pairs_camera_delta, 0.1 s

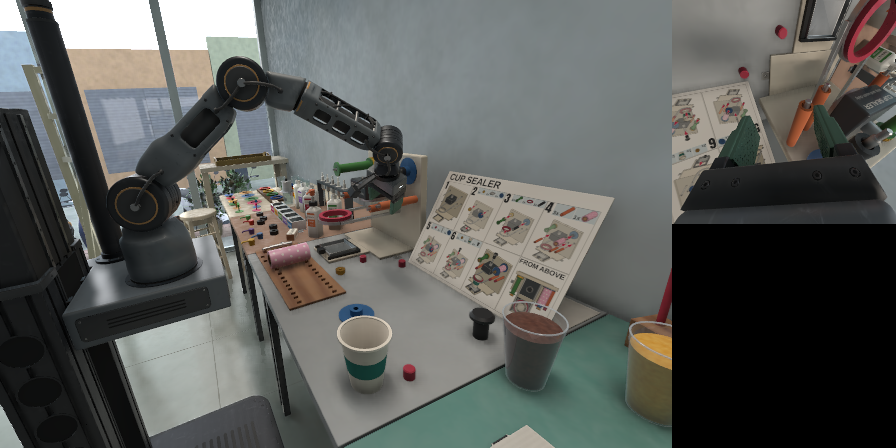R 138 -66 887, 9 63 77, -66 -55 52, 67. Base. Camera 452, -7 -95 -32

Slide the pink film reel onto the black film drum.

position x=-24 y=+13 z=-13 rotation rx=-2.4 ry=-7.7 rz=-5.0 grip=+2 | base forward=+0 left=+0 turn_left=+0.0
